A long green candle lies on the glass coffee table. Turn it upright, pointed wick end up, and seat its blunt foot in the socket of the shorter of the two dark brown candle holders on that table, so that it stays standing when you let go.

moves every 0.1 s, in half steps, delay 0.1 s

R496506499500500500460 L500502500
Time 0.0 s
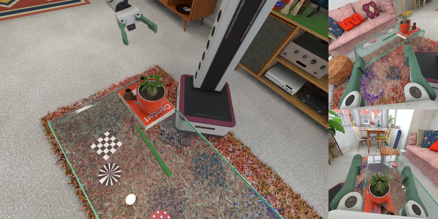C555 R491582381550507414415522452100e498529430 L677584339407529476475502597100e706531397

R499506496499498503500
R503504491495492510500 L499504498
R507502483491486518500 L499504496
R509502476488482523500
R513504475487478525500
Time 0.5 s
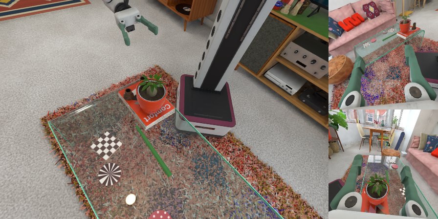C555 R493582377557508418418508443089e497528428 L677584339407529476475502597100e706531397

R513504475487478525500
R513504475485478526500
R513504475485478526500
R512504477485478524500
R510504478485478524500
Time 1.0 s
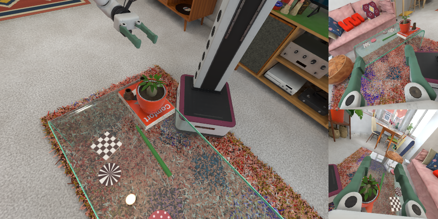C555 R498581370571513431433480428060e495528422 L677584339407529476475502597100e706531397

R510506478485478524500
R510506478483478525500
R510506478483478525500
R508506480485478524500
R506508479483478525500
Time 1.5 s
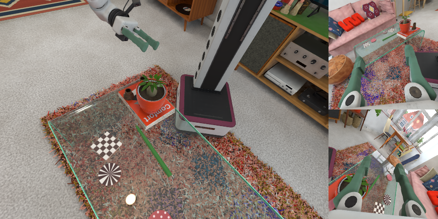C555 R501582365580521444458455421060e495527417 L677584339407529476475502597100e706531397

R506508479483478525500
R506508479484478522500
R504510480484478522500
R504510480483478525500
R504510480483478525500
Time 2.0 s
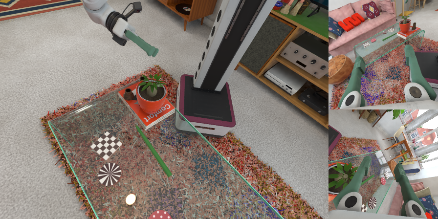C555 R503583359585532458487435425060e495527411 L677584339407529476475502597100e706531397

R503510478482478523500
R503512478482478523500
R501512477482478523500
R501512477482478523500
R501514477482478523500
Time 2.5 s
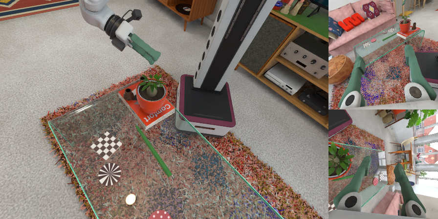C555 R504585353584545470518424438060e496527406 L677584339407529476475502597100e706531397

R501514477482478523500
R500512475482478523500
R500514475483478525500
R500514473483478525500
R498514473484478522500
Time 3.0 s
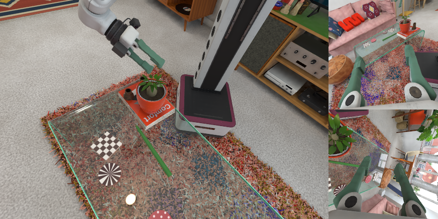C555 R505588346578559479548422459060e498528401 L677584339407529476475502597100e706531397

R497516472484478522500
R499516471483478525500
R498514469483476525500
R499516471482478523500
R499516471482478523500
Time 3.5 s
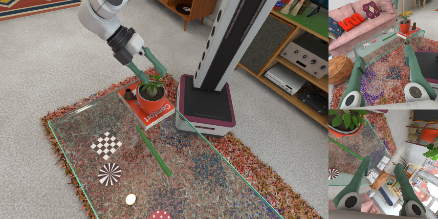C555 R505591339567572484570431485060e501530395 L677584339407529476475502597100e706531397

R498516469483478525500
R500516468483478525500
R500516468483478525500
R500516468483478525500
R501516470483478525500
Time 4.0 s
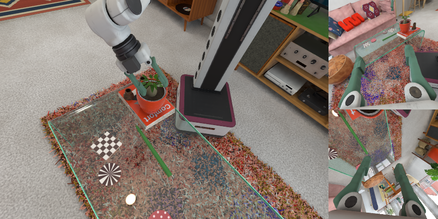C555 R505595330553584484585449512060e507533391 L677584339407529476475502597100e706531397

R501514470483480525500
R501514470482480523500
R501514470482478523500
R501514472483478525500
R502512474483478525500
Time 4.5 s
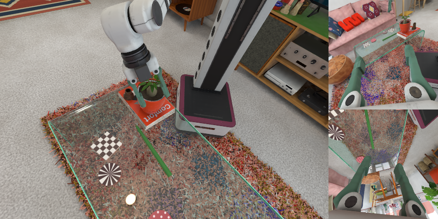C555 R506598322536591479589474538060e513536388 L677584339407529476475502597100e706531397

R502512474485478524500
R503510476486480521500
R502508480487482519500
R500508487490486514500
R499506490491490511500
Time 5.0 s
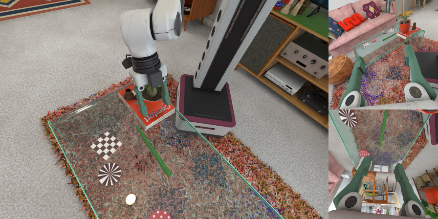C555 R506599317523593473583496556060e518539388 L677584339407529476475502597100e706531397

R500504494494494508500
hold
hold
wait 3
R497506499
R497508499
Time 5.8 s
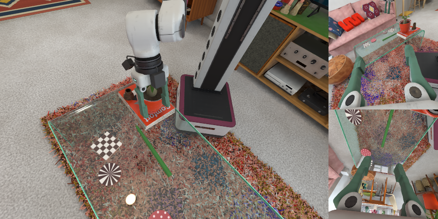C555 R506600316520593471581500558060e519540388 L677584339407529476475502597100e706531397

hold
hold
hold
R498504501 L500506500
R498512501e496508501 L500512500e503506503
R497522499e496518501 L499522498e506516504
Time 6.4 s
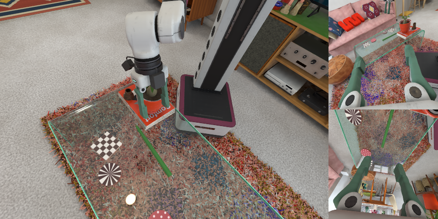C555 R506601316520593471581500558060e519541388 L677584339407529476475502597100e706532397

R499532498e498530501 L499530498e506526504
R499540498e498536501 L501538497e505534503
R499548498e497540499 L502548499e502538499
R499554498e501540497 L500556500e496542495
R499550498e499538498 L499550498e499540498
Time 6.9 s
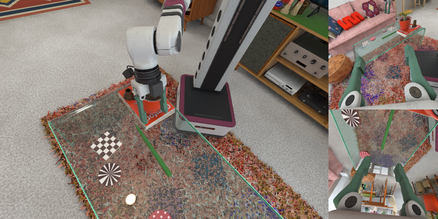C555 R506611316521593471581500558060e520551387 L677595339407529476475502597100e705543396

R499544498e496538501 L499542498e504536505
R498542501e497538503 L502540499e506536506
R498542501e497540503 L502542499e503536503
R500540500e497540503 L499542498e504536505
R500542500e496538501 L499542498e504536505
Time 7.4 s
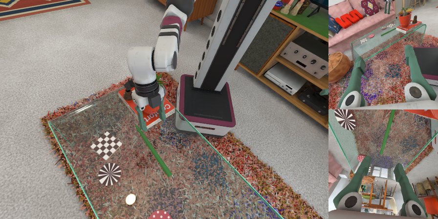C555 R506623316520593471581500558060e520562388 L677606339407529476475502597100e705554395

R500542500e498538501 L502542499e504536505
R499540498e496538501 L500540500e506536506
R497542499e496538501 L499542498e504536505
R497542499e496538501 L501542497e504536505
R499542498e496540501 L499542498e504536505
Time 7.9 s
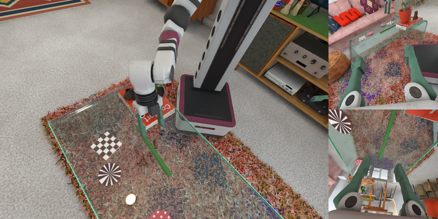C555 R506634316520593471581500558060e520573387 L677617339407529476475502597100e705565395

R500544500e498540501 L500544500e504538505
R500544500e498540501 L500544500e503538503
R500542500e496538501 L502542499e506536504
R499540498e496538501 L502540499e506536506
R497542499e496538501 L500540500e506536506
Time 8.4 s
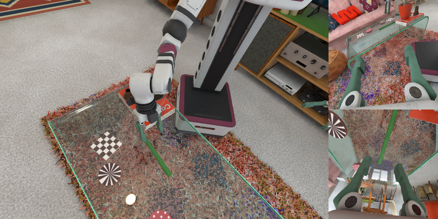C555 R506645316521593471581500558060e520584388 L677629339407529476475502597100e705576395

R497542499e496538501 L499542498e503536503
R500542500e496538501 L499542498e503536503
R500542500e498538501 L499542498e504536505
R500538500e496538501 L502538499e507534508
R499530498e493538504 L502528499e511530515
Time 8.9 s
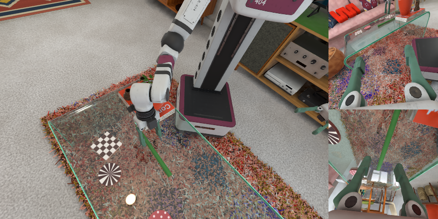C555 R506656316521593471581500558060e520595388 L677639339407529476475502597100e705587396

R497518499e493526504 L500518500e511520513
hold
R500504500
R500506500
hold
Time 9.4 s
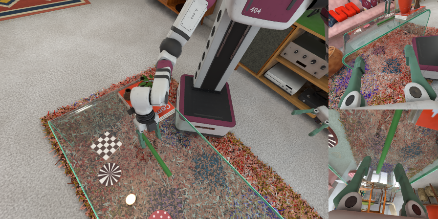C555 R506658316520593471581500558060e519598388 L677642339407529476475502597100e706590397

hold
R504518492500500500482
R510534486
R513546483499500498500
R515552480
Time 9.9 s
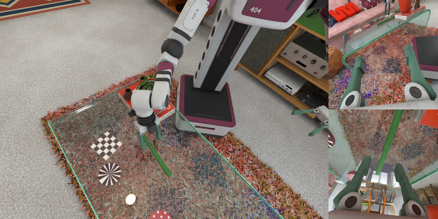C555 R508663314521593471581500558058e522598383 L677642339407529476475502597100e706590397

R510546484
R506536487
R503526491
R502520493
R503516495
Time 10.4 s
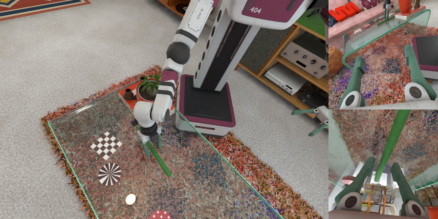C555 R510672311521593471581500558042e526594374 L677642339407529476475502597100e706590397

R501512496
hold
hold
R499504498502500499460
R499504498502500499460
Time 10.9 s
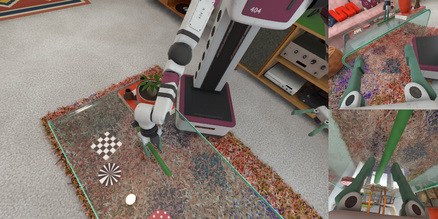C555 R511674311521593471581500558042e526593372 L677642339407529476475502597100e706590397

R499504496500500500460
hold
R497506499500500500461
hold
hold
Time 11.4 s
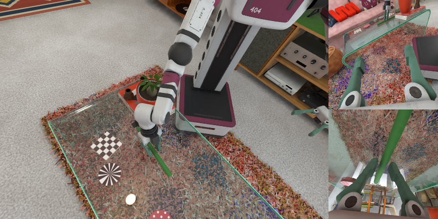C555 R511674311521593471581499558019e526592372 L677642339407529476475502597100e706590397

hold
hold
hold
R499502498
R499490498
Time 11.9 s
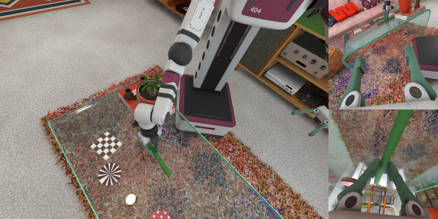C555 R511674310521593471581500558016e526593373 L677642339407529476475502597100e706590397

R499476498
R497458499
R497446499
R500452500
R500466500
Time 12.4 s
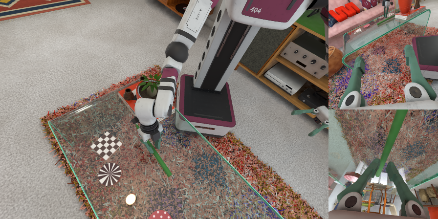C555 R510662310521593471581500558014e523597381 L677642339407529476475502597100e706590397

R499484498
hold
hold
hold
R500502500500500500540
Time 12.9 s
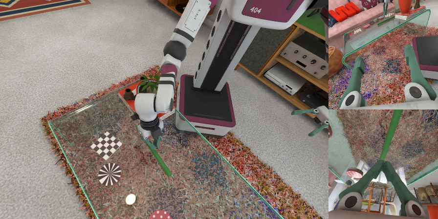C555 R510659310521593471581500558000e523597382 L677642339407529476475502597100e706590397

R500502500500500500540
R500504500500500500540
R499504498500500500540
R499504498500500500540
R499504498500500500540
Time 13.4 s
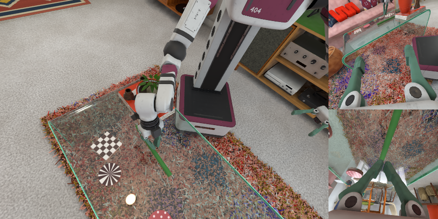C555 R511659310521593471581500558010e523597382 L677642339407529476475502597100e706590397

R498504501500500500536
hold
hold
hold
hold
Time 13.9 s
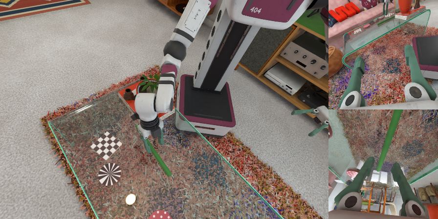C555 R510659310521593471581500558050e523597382 L677642339407529476475502597100e706590397

hold
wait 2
R490498509500500500492
R483498520
R487518519
R492542509
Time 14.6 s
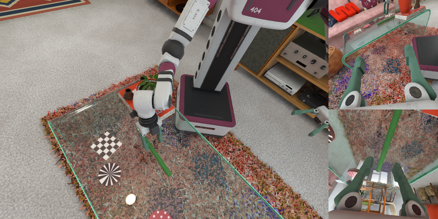C555 R508660314521593471581500558049e521598385 L677642339407529476475502597100e706590397

R503554495
R508554487
R508546485
R506534487
R503524491
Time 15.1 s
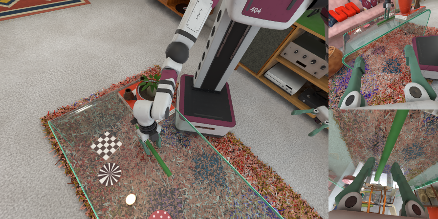C555 R510672312521593471581499558042e525595376 L677642339407529476475502597100e706590397

R502520493
R501514496
R501510496
hold
hold
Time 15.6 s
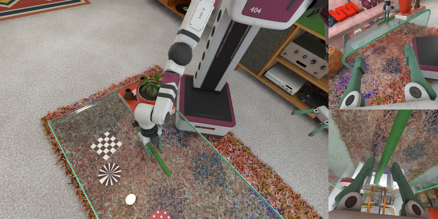C555 R511674311521593471581500558042e527592372 L677642339407529476475502597100e706590397

R497506499500500500460
R497506499500500500460
R497504497500500500460
hold
hold
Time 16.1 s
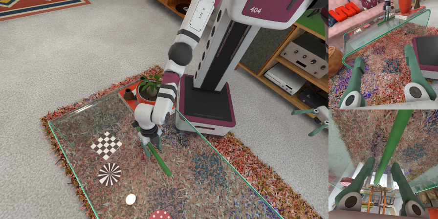C555 R510674311521593471581500558039e526592372 L677642339407529476475502597100e706590397

R499504498500500500461
hold
R499506498
hold
hold
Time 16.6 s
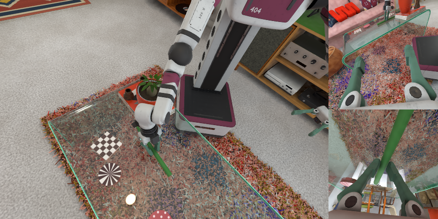C555 R510674311521593471581500558017e527593372 L677642339407529476475502597100e706590397

hold
hold
R497504499
R497492499
R499476496
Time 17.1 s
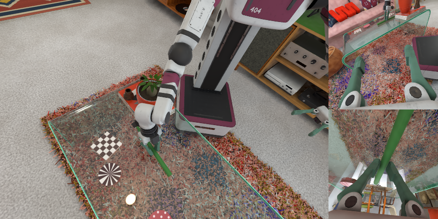C555 R510673311521593471581500558017e526594374 L677642339407529476475502597100e706590397

R499458498
R498444501
R500450500
R500466500
R499484498
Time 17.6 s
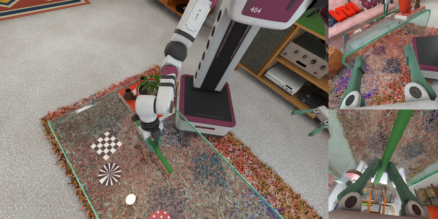C555 R510660311520593471581500558017e523598382 L677642339407529476475502597100e706590397

hold
hold
hold
R485492505501494504500
R470480512501488510500
R454470519502480518500
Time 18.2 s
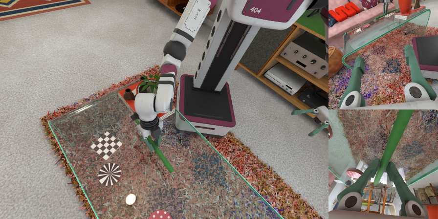C555 R508658311519594472579502561017e521597383 L677642339407529476475502597100e706590397

R441462526503476522500
R438458529504474524500
R439460533502474527500
R442462534502474527500
R444462533502476527500
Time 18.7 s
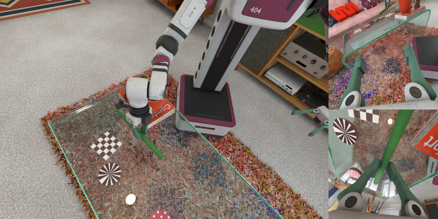C555 R492646320503597477561517578017e513596391 L677642339407529476475502597100e706590397

R446464534502476527500
R448466534502476527500
R452468533502476527500
R456468533502476527500
R459470535502476527500
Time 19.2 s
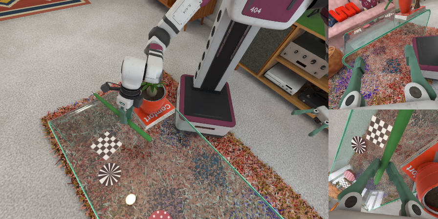C555 R478635329483596477535528590017e505594401 L677642339407529476475502597100e706590397

R462472533502476527500
R464474533502476527500
R468474531502476527500
R472476530502476527500
R476478531502476527500
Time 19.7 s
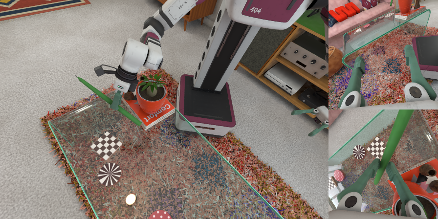C555 R469627339464589472505531595017e500592414 L677642339407529476475502597100e706590397

R480478530500476527500
R482480529500476527500
R484482528500476527500
R488484529500476527500
R493486530502476527500
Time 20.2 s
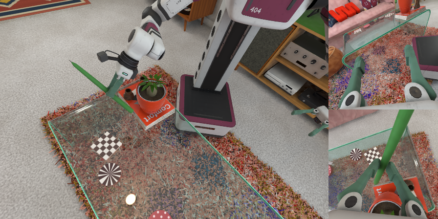C555 R464620347450578463474527593017e499588429 L677642339407529476475502597100e706590397

R495486531502474525500
R498490532500474525500
R503492535500474525500
R506496538500476525500
R509500541500476525500
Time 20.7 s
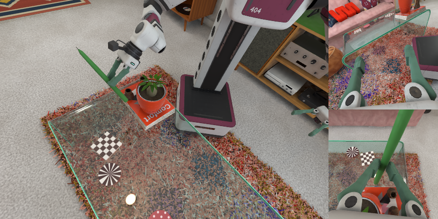C555 R464616357442565450447516583017e500583447 L677642339407529476475502597100e706590397

R512504544501476523500
R512508544502480520500
R513512540503484516500
R511514534504488511500
R508514525504492507500
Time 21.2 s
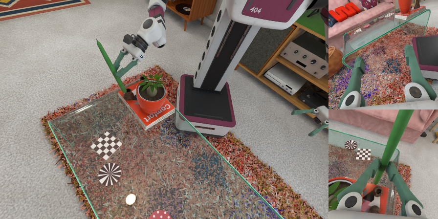C555 R467617369441555441430502571017e507578461 L677642339407529476475502597100e706590397

R505512515503494503500
R500508506
hold
R494508496
hold
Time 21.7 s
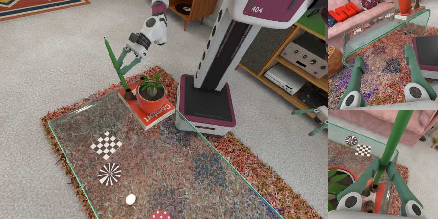C555 R469618372442554439427499569017e508577463 L678642340407529476475502597100e706590397

hold
hold
hold
hold
hold
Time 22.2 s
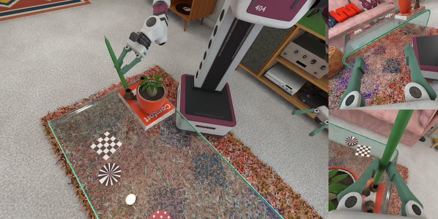C555 R469617372442554439427499569017e507578461 L678642339407528476475502597100e706590398

hold
hold
R502516508
R502528514501500497500
R504532511
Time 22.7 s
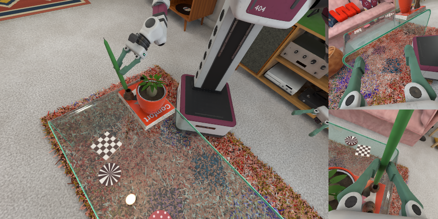C555 R469619373442554439428499569017e508579462 L678642339407529476475502597100e706590397

R507530508
R506520504
hold
hold
hold
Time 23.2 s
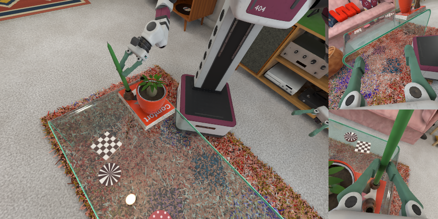C555 R470623375442555439428500569017e512581463 L677642339407529476475502597100e706590397

hold
hold
R499508496
R499510496
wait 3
R498512501
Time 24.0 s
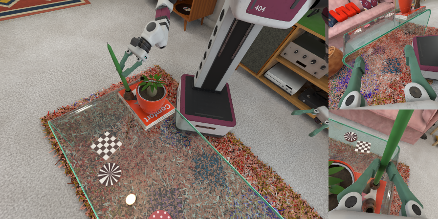C555 R470624375442555439427500569017e512582462 L677642339407529476475502597100e706590397

R499518503
R500518500
R499514498
R497514499
R497514497
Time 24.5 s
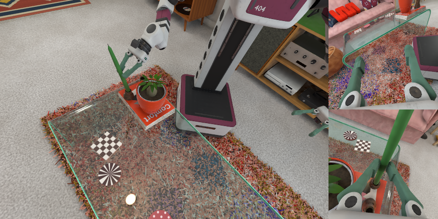C555 R470626375442555439427500569017e514583462 L677642339407529476475502597100e706590398

R499512498499500503500
R503510501496500506500
R508510510489500512500
R514512517482500516500
R516514518482498516500
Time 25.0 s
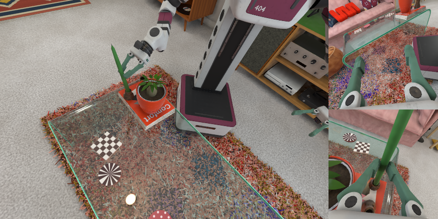C555 R472627378437544436428499570016e519585464 L677642339407529476475502597100e706590398

R515518514485498513500
R509522510490498508500
R504524505
R501522502
R498520501
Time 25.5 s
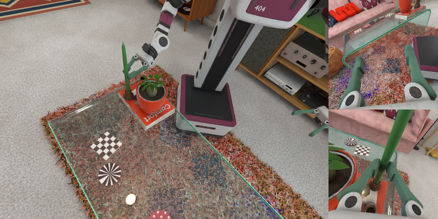C555 R475631380435534432428499569016e520586465 L677642339407529476475502597100e706590397

R497516499
R497512499
R498510501
hold
hold
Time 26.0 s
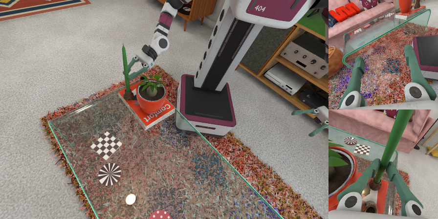C555 R475632380435535432428500569016e520586464 L677642339407529476475502597100e706590397

R497508499500500500518
hold
hold
hold
hold
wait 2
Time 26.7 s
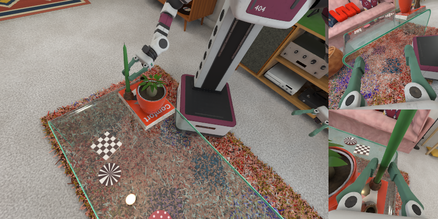C555 R475632380435535432428499569034e520586464 L677642339407529476475502597100e706590397

hold
R501508502500500500526
R507504508
R516498518
R530488532
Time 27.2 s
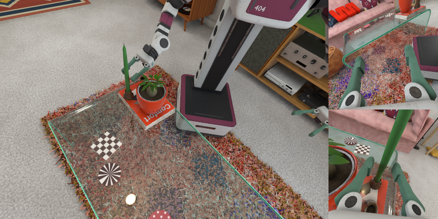C555 R477632382435534432428500569055e522585466 L677642339407529476475502597100e706590397

R540480544
R539478542
R532480534
R523488524
R515492514
